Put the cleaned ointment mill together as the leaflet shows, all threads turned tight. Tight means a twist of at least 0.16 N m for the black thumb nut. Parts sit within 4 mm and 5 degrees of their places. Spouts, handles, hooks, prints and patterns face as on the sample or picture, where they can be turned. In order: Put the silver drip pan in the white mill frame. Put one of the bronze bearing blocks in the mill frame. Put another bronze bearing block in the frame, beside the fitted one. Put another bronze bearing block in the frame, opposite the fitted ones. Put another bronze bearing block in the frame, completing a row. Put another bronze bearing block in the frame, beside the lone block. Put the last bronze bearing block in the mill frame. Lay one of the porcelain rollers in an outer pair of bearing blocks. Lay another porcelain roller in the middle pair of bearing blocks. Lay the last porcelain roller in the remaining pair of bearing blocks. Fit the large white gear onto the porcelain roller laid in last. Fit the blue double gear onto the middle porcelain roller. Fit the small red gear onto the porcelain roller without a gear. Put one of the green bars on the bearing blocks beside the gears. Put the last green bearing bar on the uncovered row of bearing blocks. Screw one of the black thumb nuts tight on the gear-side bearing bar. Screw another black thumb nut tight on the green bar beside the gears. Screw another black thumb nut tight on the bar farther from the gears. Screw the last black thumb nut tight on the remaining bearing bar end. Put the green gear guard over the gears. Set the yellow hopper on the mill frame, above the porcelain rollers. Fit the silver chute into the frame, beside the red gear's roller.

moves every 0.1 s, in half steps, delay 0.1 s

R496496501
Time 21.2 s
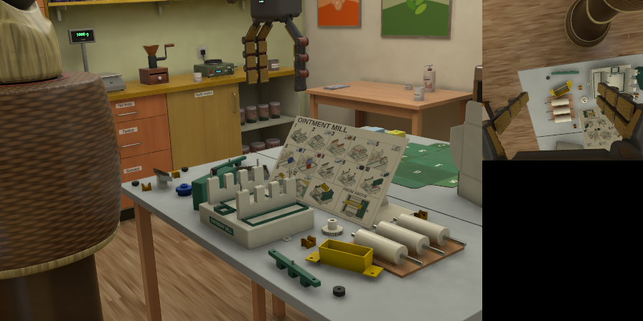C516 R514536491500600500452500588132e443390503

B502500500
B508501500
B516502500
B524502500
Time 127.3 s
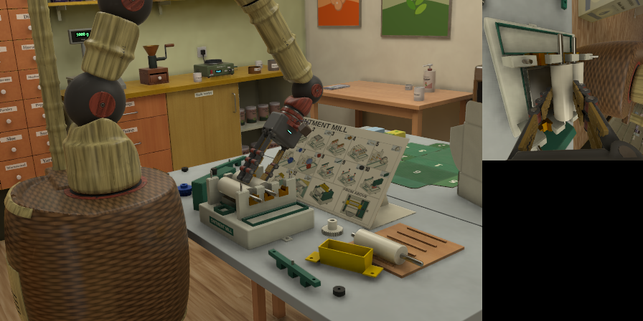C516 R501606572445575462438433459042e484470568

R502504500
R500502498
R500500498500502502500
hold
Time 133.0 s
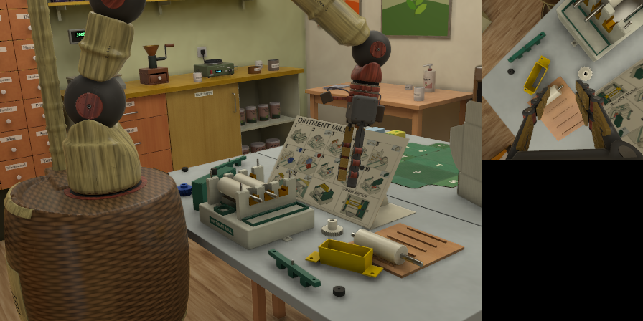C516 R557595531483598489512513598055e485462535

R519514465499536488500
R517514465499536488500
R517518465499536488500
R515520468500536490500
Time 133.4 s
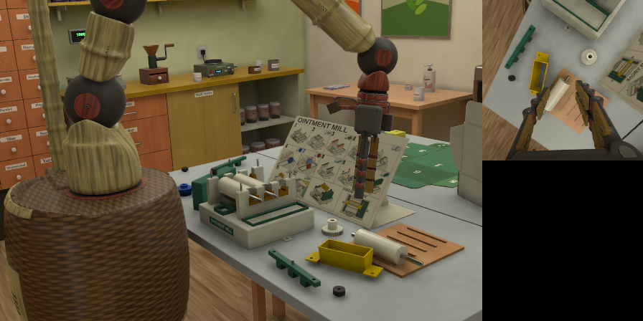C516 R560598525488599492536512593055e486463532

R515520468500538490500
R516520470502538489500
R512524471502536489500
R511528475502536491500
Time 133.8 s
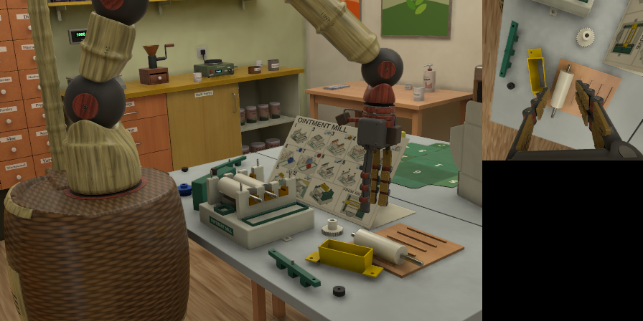C516 R565604517494600496564507577055e489466526

R510532479502536491500
R509532484502534491500
R502526489503528493500
R499520496503518495500
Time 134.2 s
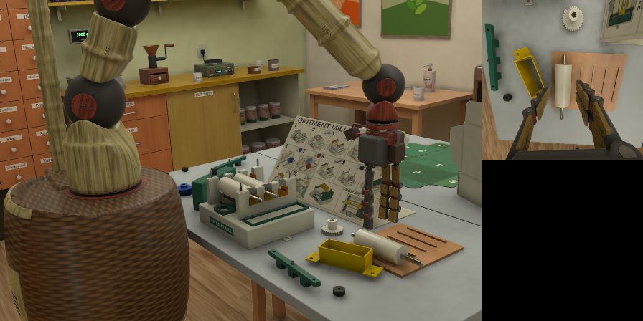C516 R567612513499600499581502559055e491470523

R498510500501508496500
hold
hold
R498496500500500500500
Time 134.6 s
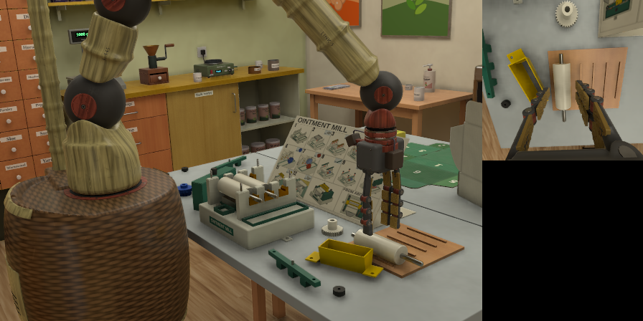C516 R567613513500600500583500556055e492470523

R498500500
R498514500
R496528501
R496536501
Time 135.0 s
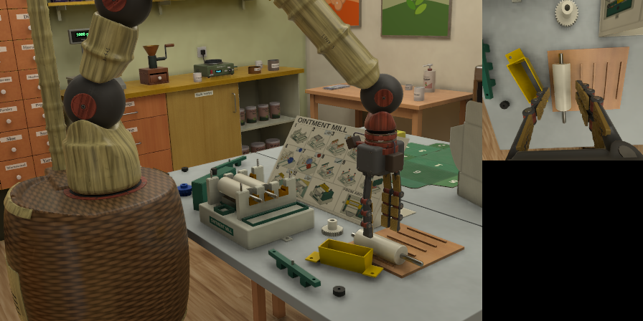C516 R567617513500600500583500555055e493473522

R498536500500500500476
R498530500
R498518500
R498506500500500498500
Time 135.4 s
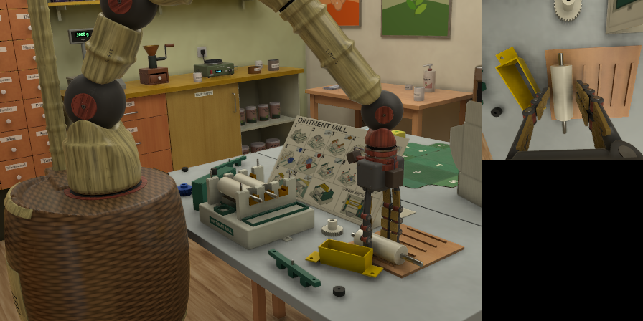C516 R567624513500600500583500555055e496476522

hold
hold
hold
hold
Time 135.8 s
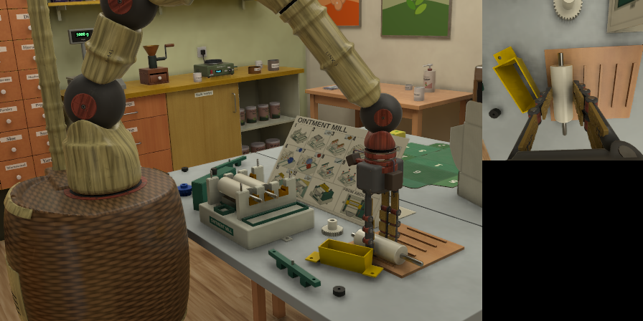C516 R567624513500600500583500555042e497477522

hold
hold
hold
R497494503
hold
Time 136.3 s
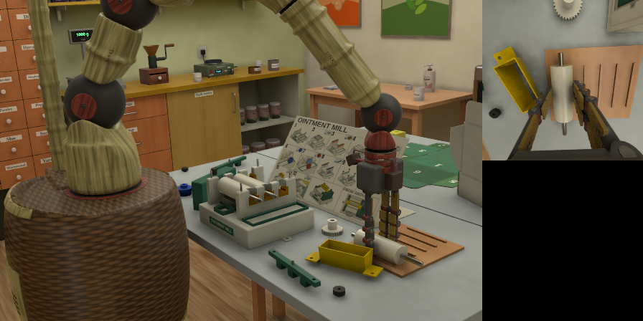C516 R567624513500600500583500555042e496477522

hold
hold
R496472501499500502500
R493448506495500505500
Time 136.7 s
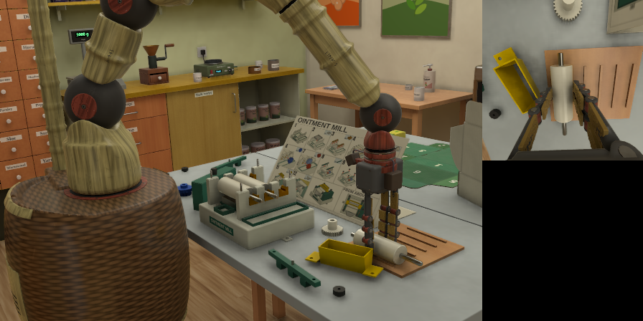C516 R566623513499600500583501555042e496476522

R482422521490500510500
R464408539488500517500
R453410556486500520500
R447422564485500522500
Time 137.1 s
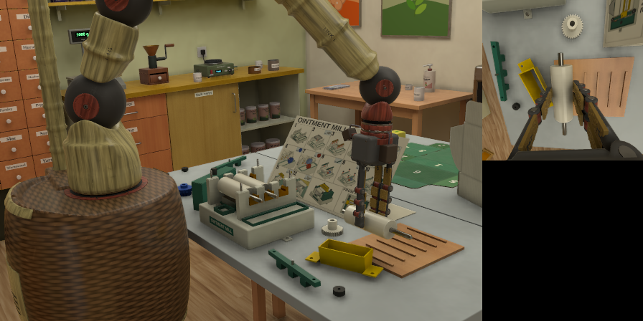C516 R560607521489599491583514555042e490467530

R442434567485500522500
R439440572485500522500
R435446575485500522500
R436448576485500524500
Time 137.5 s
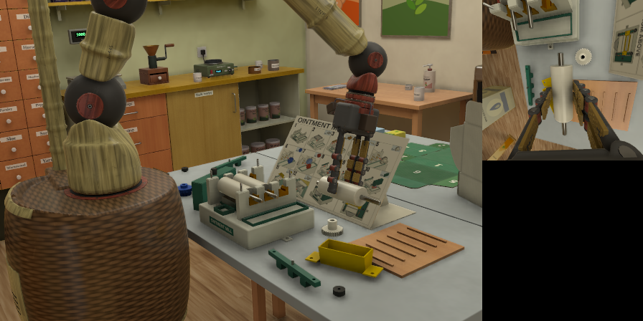C516 R549597533475595481579531552042e486464537

R434454577487500524500
R432458579487500524500
R430464580485500524500
R431468582485500522500
